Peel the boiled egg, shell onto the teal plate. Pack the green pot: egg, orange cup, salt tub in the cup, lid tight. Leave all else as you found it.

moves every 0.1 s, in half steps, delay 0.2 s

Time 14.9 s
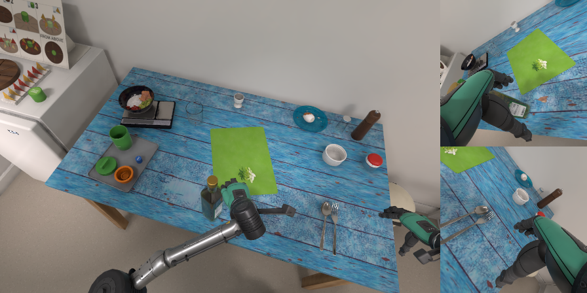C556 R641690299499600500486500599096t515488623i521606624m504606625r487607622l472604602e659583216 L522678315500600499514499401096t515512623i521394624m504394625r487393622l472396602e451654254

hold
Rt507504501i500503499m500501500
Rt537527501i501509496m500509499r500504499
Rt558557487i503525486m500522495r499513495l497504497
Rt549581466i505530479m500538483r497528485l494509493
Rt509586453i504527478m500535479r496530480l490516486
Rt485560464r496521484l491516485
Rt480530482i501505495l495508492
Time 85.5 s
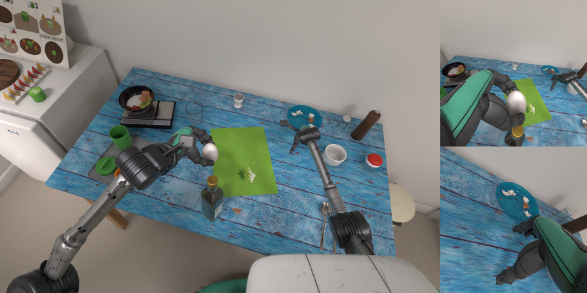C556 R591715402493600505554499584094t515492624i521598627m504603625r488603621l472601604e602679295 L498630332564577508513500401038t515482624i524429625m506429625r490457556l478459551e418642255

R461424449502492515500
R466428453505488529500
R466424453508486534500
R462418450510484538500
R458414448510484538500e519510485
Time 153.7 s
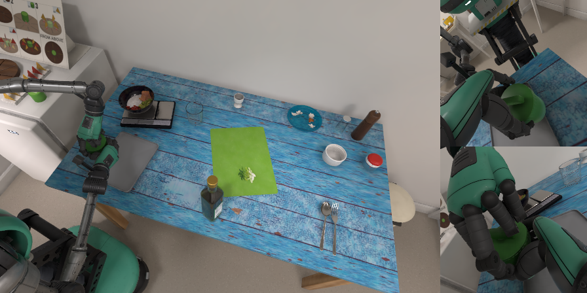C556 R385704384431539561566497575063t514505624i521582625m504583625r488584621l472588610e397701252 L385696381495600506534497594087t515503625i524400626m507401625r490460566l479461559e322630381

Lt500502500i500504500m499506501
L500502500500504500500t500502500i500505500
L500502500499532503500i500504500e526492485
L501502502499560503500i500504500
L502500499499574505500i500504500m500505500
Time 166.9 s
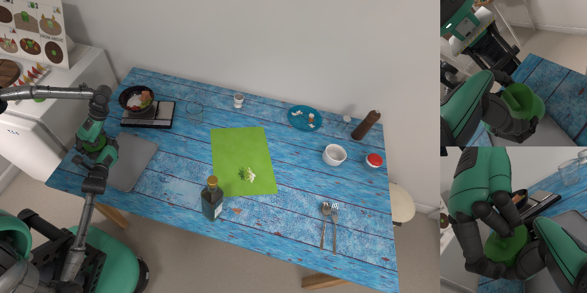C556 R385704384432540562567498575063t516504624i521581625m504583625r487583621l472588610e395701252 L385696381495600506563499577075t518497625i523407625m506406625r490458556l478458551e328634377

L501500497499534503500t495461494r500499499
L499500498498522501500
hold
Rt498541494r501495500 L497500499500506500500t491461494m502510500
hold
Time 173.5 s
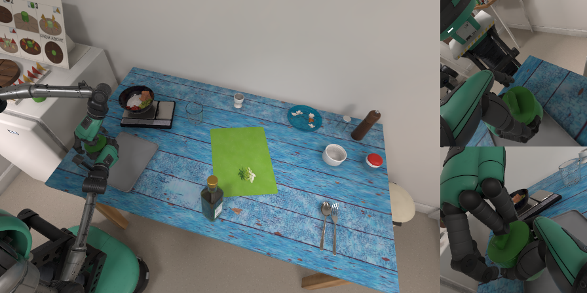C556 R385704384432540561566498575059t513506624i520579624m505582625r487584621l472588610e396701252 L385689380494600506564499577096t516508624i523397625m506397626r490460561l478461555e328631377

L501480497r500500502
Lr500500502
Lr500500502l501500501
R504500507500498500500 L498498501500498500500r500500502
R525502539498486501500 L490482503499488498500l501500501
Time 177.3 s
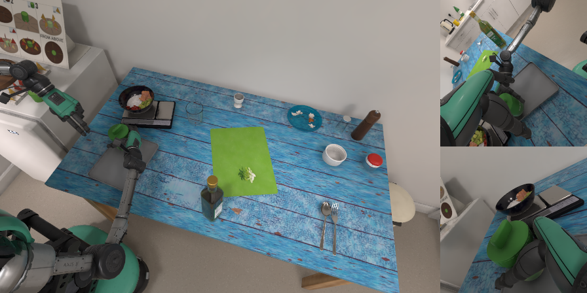C556 R398711403417539541544500590096t516483621i521606624m504605625r487606621l472602604e422694276 L372678386500600500413500550096t516509624i523397625m506397626r490460566l478461560e271620385

Rt502505502
Rt503507503
Rt500508503
Rt499508503
Rt498507502
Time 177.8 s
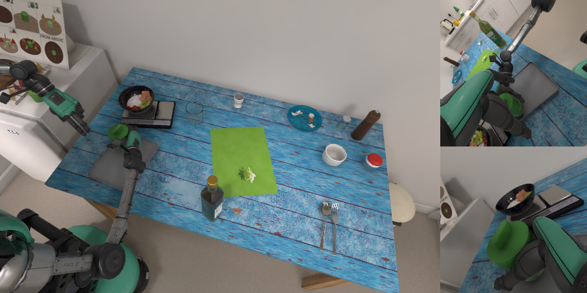C556 R398711403417539541544500590096t518487622i521606624m504606625r487607621l472604602e422694276 L372678386500600500413500550096t516509624i523397625m506397626r490460566l478461560e271620385

hold
Rt499502500i501499500
Rt499499499
Rt499498499
hold
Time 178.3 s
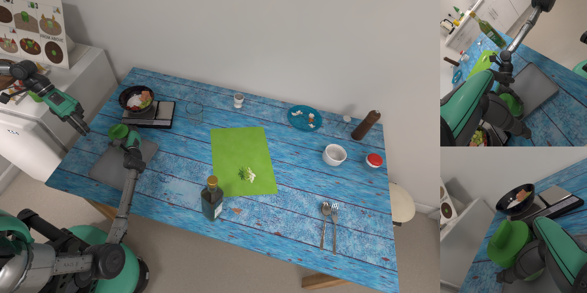C556 R398711403417539541544500590096t516494624i521605624m504606625r487607621l472604602e422694276 L372678386500600500413500550096t516509624i523397625m506397626r490460566l478461560e271620385

hold
Rt501500500
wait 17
Rt501501500
hold
hold
hold
hold
hold
hold
R502500499
R512500493
R527500487
R542498481t499497501
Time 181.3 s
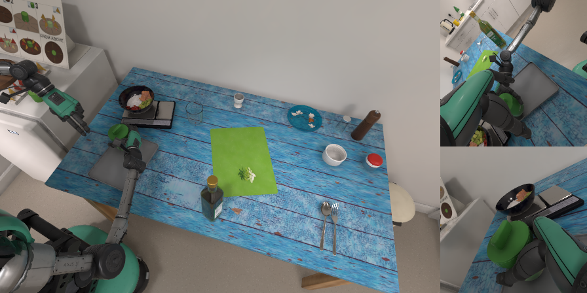C556 R398711403417539541544500590096t516493623i522605624m504606625r487607621l472604602e423694276 L372678386501600500413500550096t516509624i523397625m506397626r490460566l478461560e271620385

R551496476t499496500
R559480471t499496500
R563460469
R562444471t500498500
R553438476
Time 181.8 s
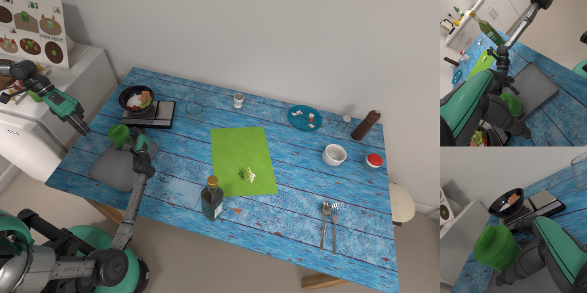C556 R411708396417539541544500590096t515489623i522605624m504606625r487607621l472604602e429691270 L372678386501600500413500550096t516509624i523397625m506397626r490460566l478461560e271620385

R531458487
R510484494
hold
hold
hold
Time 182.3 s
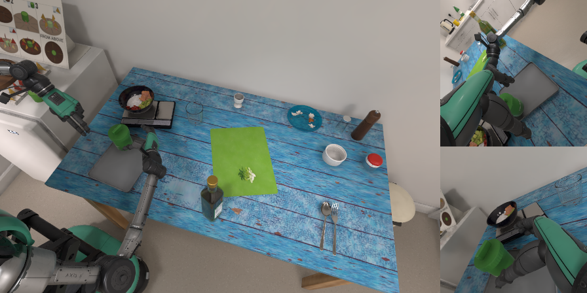C556 R420699392417539540544500590096t515488623i522605624m504606625r487607621l472604602e433688267 L372678386500600500413500550096t516509624i523397625m506397626r490460566l478461560e271620385

hold
hold
R499502503
hold
hold
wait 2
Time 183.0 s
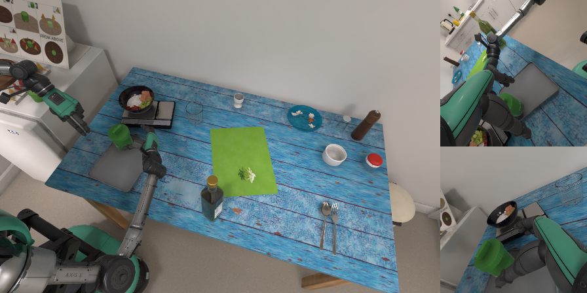C556 R420699392417539540544500590096t515488623i522605624m504606625r487607621l472604602e433688267 L372678386500600500413500550096t516509624i523397625m506397626r490460566l478461560e271620385

hold
hold
hold
hold
hold
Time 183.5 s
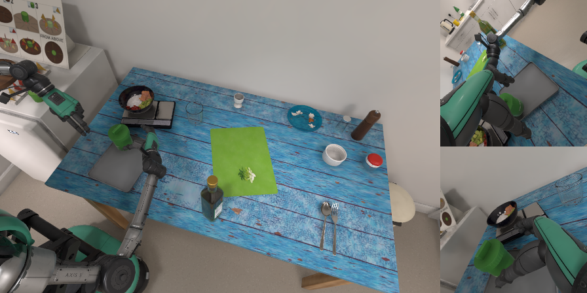C556 R420699392417539540544500590096t515488623i522605624m504606625r487607621l472604602e433688267 L372678386500600500413500550096t516509624i523397625m506397626r490460566l478461560e271620385

hold
hold
hold
hold
hold
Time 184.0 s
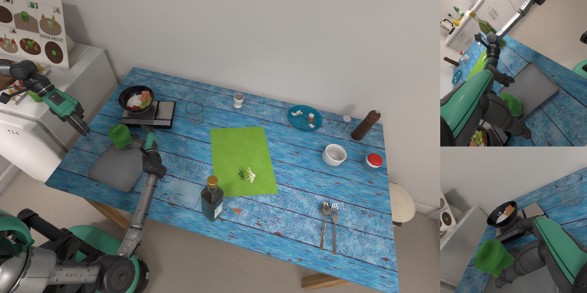C556 R420699392417539540544500590096t515488623i522605624m504606625r487607621l472604602e433688267 L372678386500600500413500550096t516509624i523397625m506397626r490460566l478461560e271620385

done
